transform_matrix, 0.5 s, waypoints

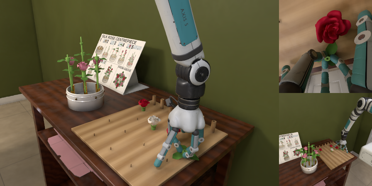R 592 -175 25, 0 0 -100, 29 -96 0, 13, tips 0 -6 145, 102 -33 138, 12 15 146, -12 14 146, -104 -34 137. Base. Camera 135 -471 418, 63 69 -37, 75 -66 3
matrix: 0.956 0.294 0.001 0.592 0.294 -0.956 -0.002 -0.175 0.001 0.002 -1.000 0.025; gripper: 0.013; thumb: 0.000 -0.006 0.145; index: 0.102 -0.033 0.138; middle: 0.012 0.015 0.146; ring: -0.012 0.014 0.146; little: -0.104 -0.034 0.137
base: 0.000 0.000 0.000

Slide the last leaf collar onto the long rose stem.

matrix: 0.956 0.294 0.001 0.592 0.294 -0.956 -0.001 -0.174 0.000 0.001 -1.000 0.034; gripper: 0.000; thumb: 0.000 0.000 0.142; index: 0.095 -0.031 0.142; middle: 0.008 0.011 0.143; ring: -0.007 0.009 0.143; little: -0.100 -0.033 0.140
